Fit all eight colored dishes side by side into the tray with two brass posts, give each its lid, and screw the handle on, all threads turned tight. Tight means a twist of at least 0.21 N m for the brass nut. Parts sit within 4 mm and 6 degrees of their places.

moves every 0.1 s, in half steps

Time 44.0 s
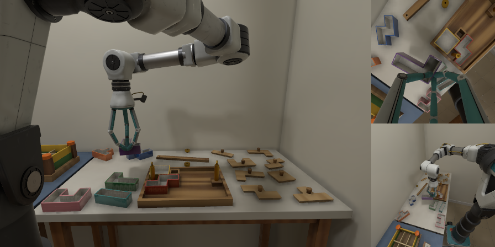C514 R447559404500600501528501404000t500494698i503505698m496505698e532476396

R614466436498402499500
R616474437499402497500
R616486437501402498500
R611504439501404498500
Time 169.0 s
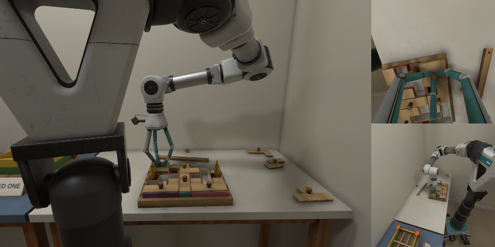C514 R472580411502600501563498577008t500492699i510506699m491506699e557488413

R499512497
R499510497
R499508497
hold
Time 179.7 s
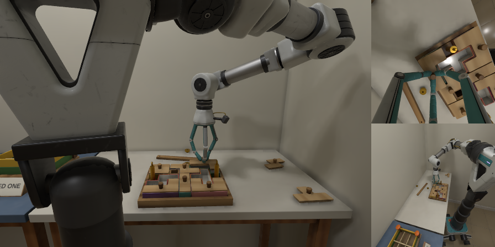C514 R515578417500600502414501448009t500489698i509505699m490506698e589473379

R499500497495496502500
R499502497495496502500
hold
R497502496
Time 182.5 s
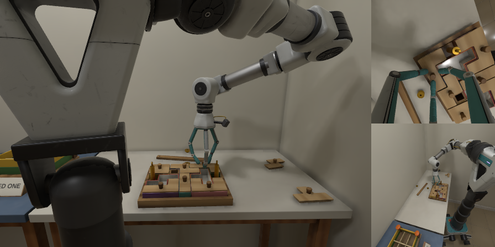C514 R515582417499600499416499446031t500478699i520511699m481511699e588475380

R498490499t500497501m497501501
R498470499t500504499i493496498m506497498
R511448501500496500500t500512497i486492496m515492496
R537434507499488497500t500517495i480488493m521488493
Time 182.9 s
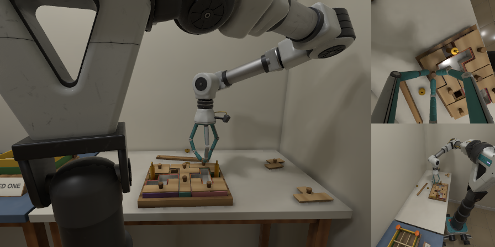C514 R516576417499600499416499445012t500485697i509506696m490506696e589473379

R574438516499476497500t500497502i504502502m497502502
R608456524499466497500i513507505m488507505
R631476533501460498500m488507504
R641492536501456498500
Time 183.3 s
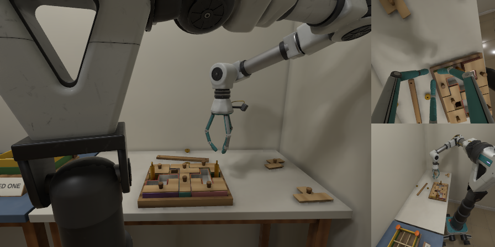C514 R536569423501600499430500429029t500479700i518510700m482510700e594464368

R642500537501454498500i501501500
R642504537500454496500
R642510534500454496500
R642514534500456496500e506492478
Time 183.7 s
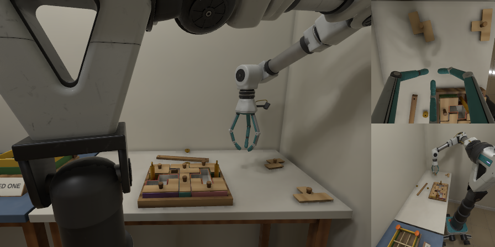C514 R562571430503600499453500412030t500479700i519511700m481511700e596458360

R639518535500456496500
R639522535500456496500
R631530533500458496500
R618538530502462497500
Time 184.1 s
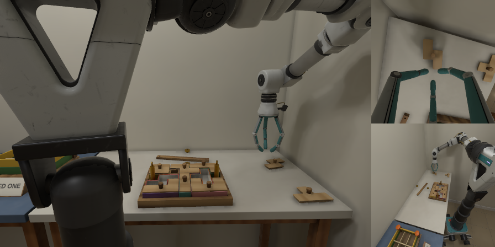C514 R588576436505600499477500403030t500479700i519511700m481511700e596459359

R591544522502470497500
R553542512501480498500
R520532502
R503516499
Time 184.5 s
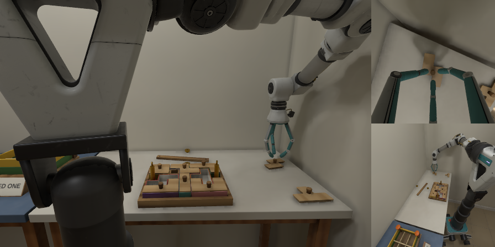C514 R597583439505600500488500401030t500479700i519511700m481511700e595462363

R497504498501500498500
hold
hold
hold
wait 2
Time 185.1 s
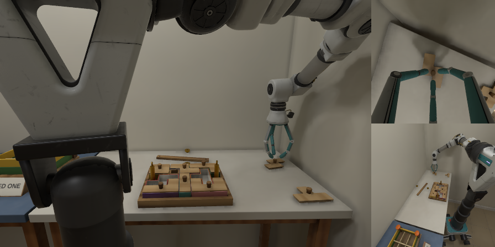C514 R597584439506600500488501401030t500479700i519511700m481511700e595462363

hold
R497496496
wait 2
R497512498t500505500i496498500m505497500
R497528498
R497536496t500505500i496498500m505497500
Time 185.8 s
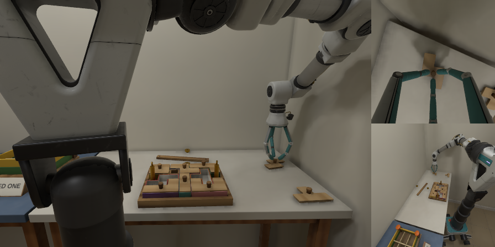C514 R597587439506600500488501401020t500484700i515509699m486508700e595463364

R497530496t500505500i496498500m505497500
R497516496t500505500i496498500m505497500
Rt500505500i496497500m505497500
Rt500501500i499499500m501499500
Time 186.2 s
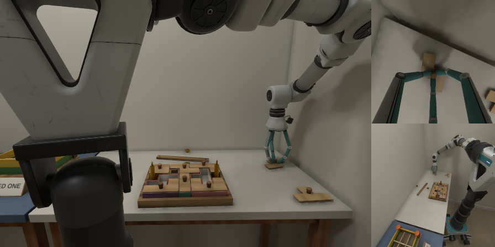C514 R597590439506600500488501401013t500488700i512507700m490506700e595464366

Rt500507497i491495496m509495496
Rt500513495i484491493m516491493
Rt500517493i479488490m521488490
hold
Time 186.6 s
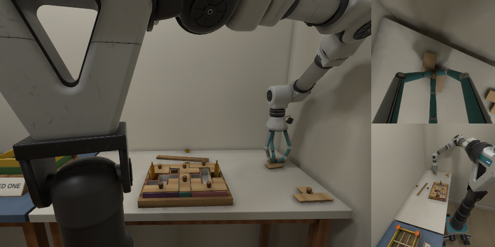C514 R597590439506600500488501401008t500490699i511506699m492505699e595464366

R497494498
R495478497
R485458494
R455440482500502500500
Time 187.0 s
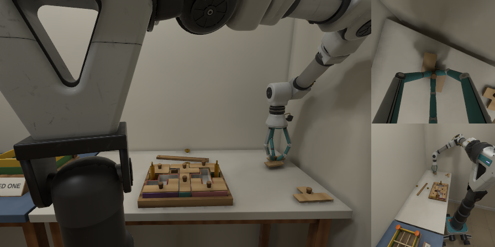C514 R596586438506600500488501401008t500490699i511506699m492505699e595463364

R422434467500504500500
R397436458500506500500e509476464
R388440455499506502500
R383444455499506502500
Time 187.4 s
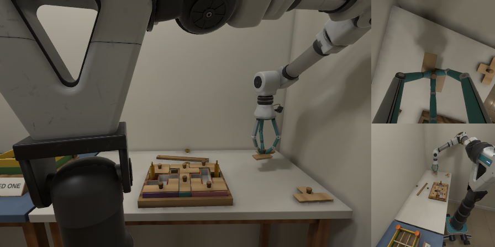C514 R578575432506600500485501401008t500490699i511506699m492505699e597458358

R382448452499506502500
R380450453499506502500
R380452453499506502500
R378454452499506502500
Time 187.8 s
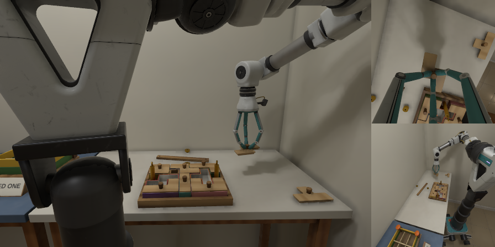C514 R557567423505600500481501402008t500490699i511506699m492505699e597456356

R378456452
R378456452499506502500
R378458452499506502500
R376460451499506502500
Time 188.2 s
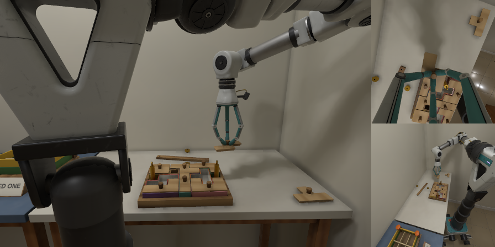C514 R535559415505600500477501403008t500490699i511506699m492505699e596458360

R374466450499506502500t500514495m519490492
R372482451499506502500
R370498450499506502500
R370512450499506502500
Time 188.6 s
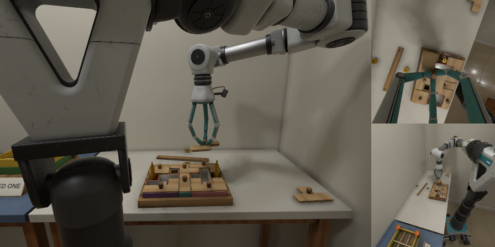C514 R515557407504600500474501403008t500490699i511506699m492505699e591467374

R370520450498506503500e438568605
R371524448498506503500e427572606
R374528450501506503500e410576603
R381536451499506502500e402584592
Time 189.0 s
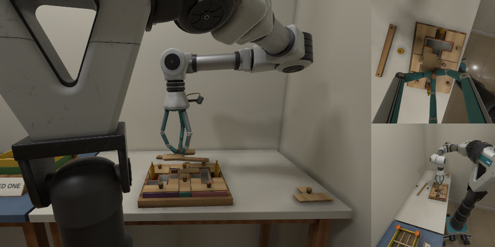C514 R489562398503600499470500404008t500490699i511506699m492505699e577482395

R392546455499506502500e405576575
R428560469
R464568482
R491562492
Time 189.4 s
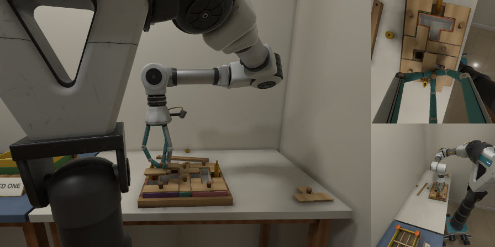C514 R477571393502600499468500405008t500490699i511506699m492505699e563495405

R500546496502500501500
R501524498
R499510497
hold
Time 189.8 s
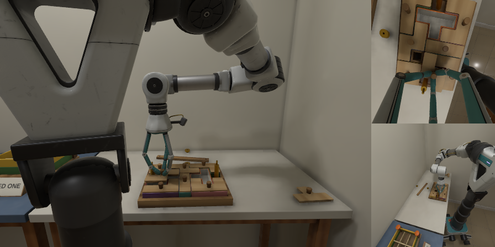C514 R477578393502600499468500405008t500490699i511506699m492505699e563497404

hold
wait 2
R497498501500496500500
R497500501499494502500
R497500501497494501500
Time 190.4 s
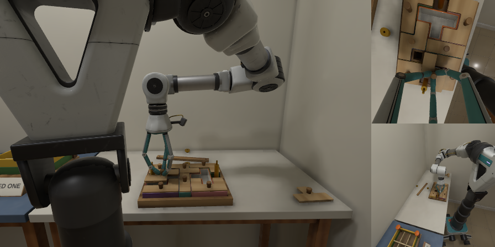C514 R477578393502600499470500405008t500490699i511506699m492505699e563497404

R498502499
R498502499500498500500
R498504499
R499508497i479488491m520491492
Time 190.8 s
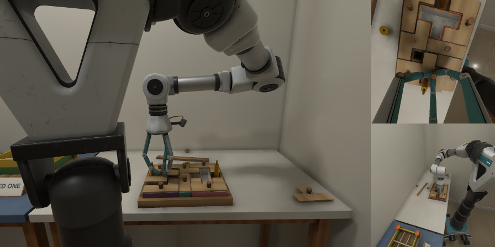C514 R477579394501600498472499404008t500490699i511506699m492505699e563497404

R499510497
R499512497
R497512498
R497510496
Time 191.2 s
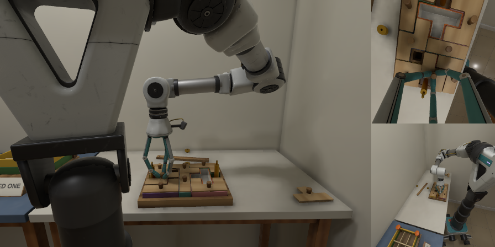C514 R477582394501600499472499404008t500490699i511506699m492505699e563498404

R497506496
hold
hold
R499498497
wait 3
Rt500511496i483491493m516493494
Rt500504499i493496498m506497498
Rt500499500i501500500m499500500
Rt500499500i501501500m499501500
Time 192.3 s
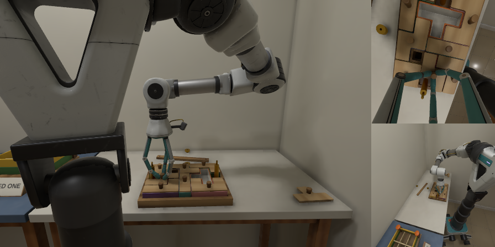C514 R477582393501600499472499404011t500489699i512507699m490506699e563498403

Rt500499500i501501500m499501500
Rt500498500i502501500m498501500
Rt500494500i504502500m495503500
Rt500490500i508504500m491505500
Rt500490500i506503500m490505500
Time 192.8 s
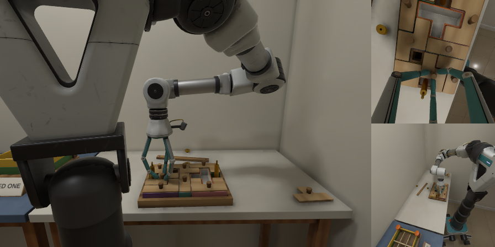C514 R477582394501600499472499404027t500480699i519511699m483510699e563498403

Rt500492501m492504501
R497496498t500497501i499500500m497502501
R498482499t500503499i494497498m505497499
R499462497t500511497i487493496m514492496
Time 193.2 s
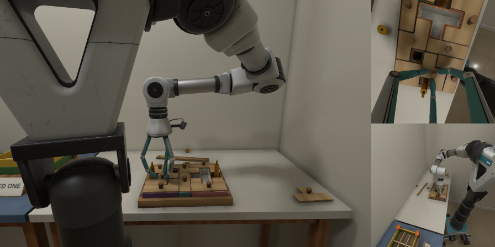C514 R477580394501600499472499404027t500479698i516509698m483510698e563498404

R504436497t500516495i482489493m520488493
R514420499500498500500t500497502i505503502m496503502
R551422503498496499500i512507505
R590436507499492497500
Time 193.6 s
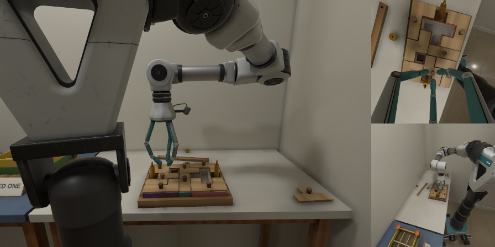C514 R482567394501600498473499404027t500479699i517510699m483510699e567492403

R621452509501490498500
R634462507501490498500
R638468504501490498500m499500500
R637474501499490497500
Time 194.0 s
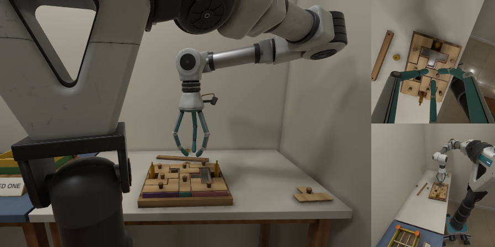C514 R504561396502600499479499402029t500479700i518511700m482511699e587474381

R639478498499488497500
R640484496501488498500e544388337
R640498492501488498500e527400346
R638514488501490498500
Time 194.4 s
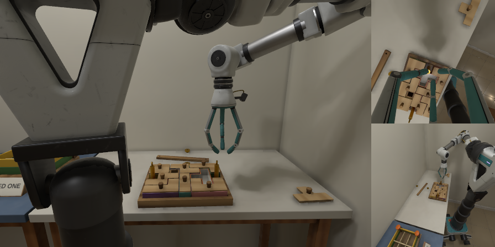C514 R532559395503600499487499401030t500479700i518511700m481511699e597454353

R637524485501490498500
R636530483501490498500
R635530480501488498500e488448420
R633532476499488497500e489462434
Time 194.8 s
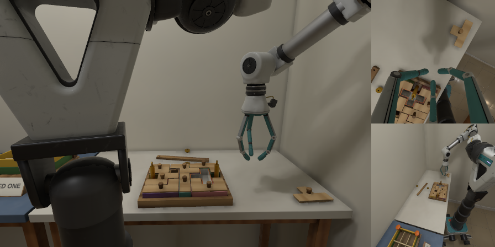C514 R557565393504600499493499400030t500479700i518511700m481511699e596441335

R632534474500488496500e490472448
R629536472502490497500e491480458
R628540469501490498500e495490465
R624542467501490498500e498502471
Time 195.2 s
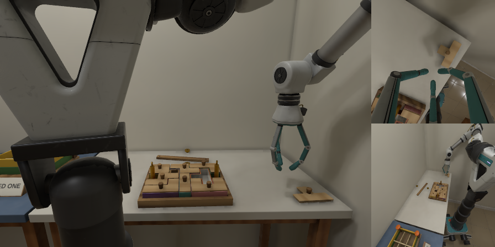C514 R581572387505600499500499400030t500479700i518511700m481511699e595437326

R614546468501490498500
R599548471499490497500
R565546479
R532540488
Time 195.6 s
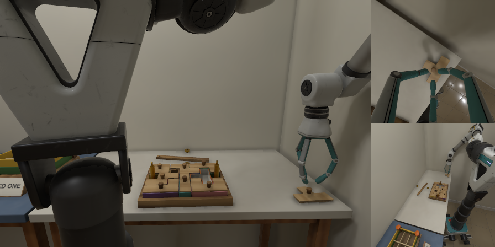C514 R597580383505600499505499400030t500479700i518511700m481511699e595439325

R506524497
R498510499501500498500
R496500500
hold
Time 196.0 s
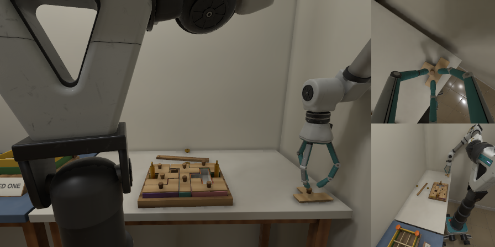C514 R599584382506600500505499400030t500479700i518511700m481511699e596441326

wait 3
R497498501
R496498503
hold
hold
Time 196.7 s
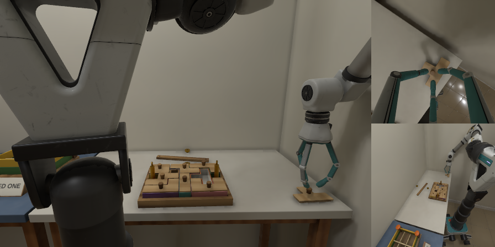C514 R599584383506600500505500400030t500479700i518511700m481511699e596441326

hold
R497516501t500503500i498498500m502499500
R497532501500498500500t500505500i495497500m504498500
R497538501t500506500m504498500
R497530501t500505500i495497500m504498500e507528516
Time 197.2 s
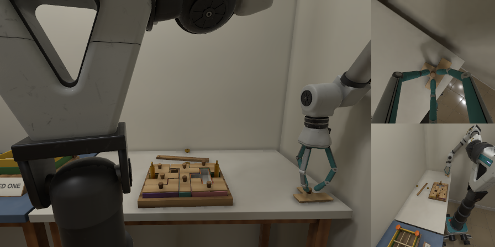C514 R599588383506600500506499400021t500484700i514508700m485509699e597443330

R497516498t500505500i495497500m504498500e505520507
Rt500505500i495497500m504498500
Rt500506500i495497500m504497500
Rt500502499i498499499m500499500
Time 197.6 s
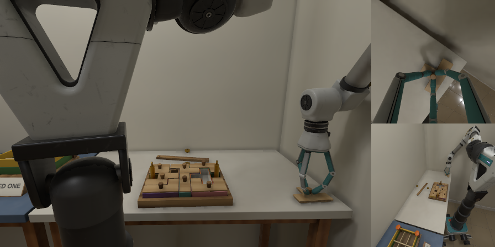C514 R599590383506600500506500400012t500488700i510506700m488507700e597445330

Rt500507497i490495496m508495497
Rt500513494i483490492m516491493
Rt500517493i478487490m521488491
R496494500
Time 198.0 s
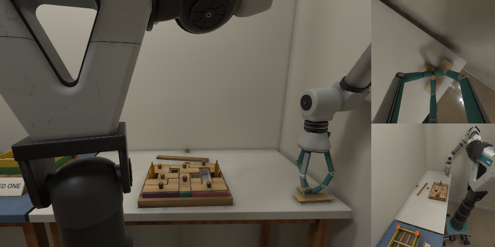C514 R599591383506600500506500400008t500490699i509505699m489506699e597445330

R493478501500498500500
R485456503500494500500
R455436507500480500500
R421428513499462502500
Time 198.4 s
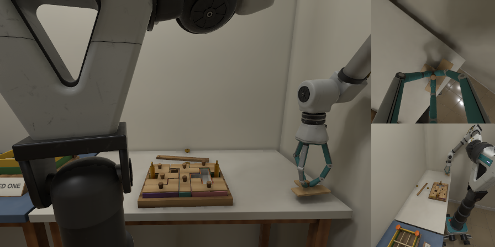C514 R594583384506600500513500401008t500491699i509505699m489506699e596441327

R393428518499448502500e492476489
R383432521497442501500e496486495
R375436521497440501500
R374440521496438502500
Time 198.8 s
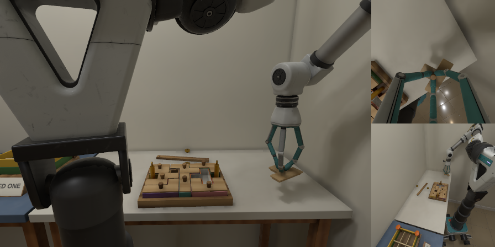C514 R573571387505600501548499412008t500491699i509505699m489506699e595437326

R372444520498438503500
R369446520498436503500
R366450521498436503500e510528547
R365452523499434502500e513542562
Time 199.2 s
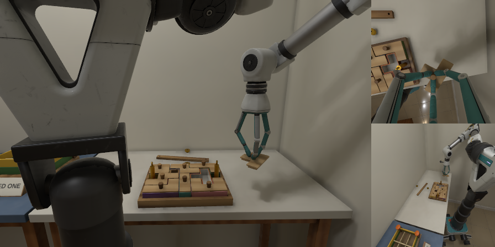C514 R553562391503600501575498434008t500491699i509505699m489506699e595438332

R363462524499432502500e513556583
R363472524499432502500e507568605
R361494523499432502500e500586626
R364514522499432502500
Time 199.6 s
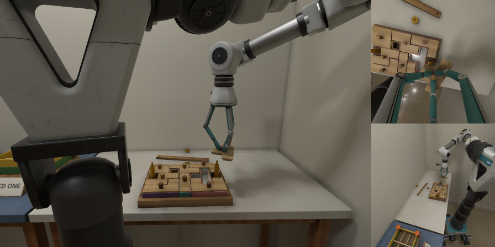C514 R529558395502600502596499471008t500491699i509505699m489506699e597451351

R384540519499444502500
R412562513499458502500
R449576505501476503500
R475578500502488501500
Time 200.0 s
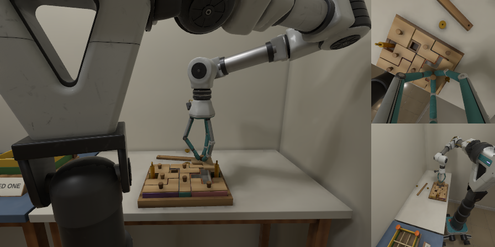C514 R511569398500600502600500501008t500491699i509505699m489506699e592468373

R490566497
R496548495
R499526497
R499510497
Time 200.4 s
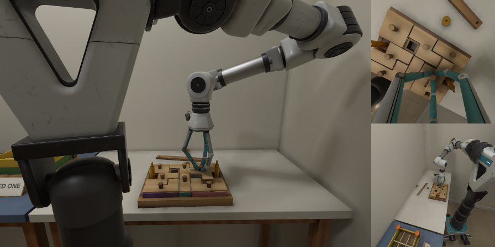C514 R510578398500600502600500502008t500491699i509505699m489506699e590473376

hold
Rt500514495i479488490
hold
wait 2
R498498495
